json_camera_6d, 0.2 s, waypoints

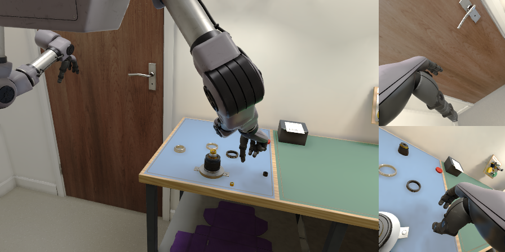R 212 108 942, -5 91 40, 69 -26 68, 45, tips 15 17 124, 23 77 125, 5 77 125, -11 40 66, -27 38 59. L -558 -233 1194, -29 75 59, -24 54 -81, 96, tips 15 12 123, 26 -105 124, 5 -106 125, -16 -106 122, -40 -102 103. Base. Camera 544, 5 -91 -40
{"right": {"position": [0.212, 0.108, 0.942], "rotation": [-0.724, -0.313, 0.615, 0.688, -0.260, 0.678], "gripper": 0.045, "thumb": [0.015, 0.017, 0.124], "index": [0.023, 0.077, 0.125], "middle": [0.005, 0.077, 0.125], "ring": [-0.011, 0.040, 0.066], "little": [-0.027, 0.038, 0.059]}, "left": {"position": [-0.558, -0.233, 1.194], "rotation": [0.927, 0.375, -0.024, -0.239, 0.539, -0.808], "gripper": 0.096, "thumb": [0.015, 0.012, 0.123], "index": [0.026, -0.105, 0.124], "middle": [0.005, -0.106, 0.125], "ring": [-0.016, -0.106, 0.122], "little": [-0.040, -0.102, 0.103]}, "base": [0.000, 0.000, 0.000]}

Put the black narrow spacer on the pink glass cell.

{"right": {"position": [0.259, 0.125, 0.946], "rotation": [-0.715, -0.313, 0.625, 0.697, -0.263, 0.667], "gripper": 0.045, "thumb": [0.015, 0.016, 0.124], "index": [0.023, 0.077, 0.125], "middle": [0.005, 0.077, 0.125], "ring": [-0.011, 0.040, 0.066], "little": [-0.027, 0.038, 0.059]}, "left": {"position": [-0.558, -0.233, 1.194], "rotation": [0.926, 0.376, -0.024, -0.239, 0.539, -0.808], "gripper": 0.096, "thumb": [0.015, 0.012, 0.123], "index": [0.026, -0.105, 0.124], "middle": [0.005, -0.106, 0.125], "ring": [-0.016, -0.106, 0.122], "little": [-0.040, -0.102, 0.103]}, "base": [0.000, 0.000, 0.000]}
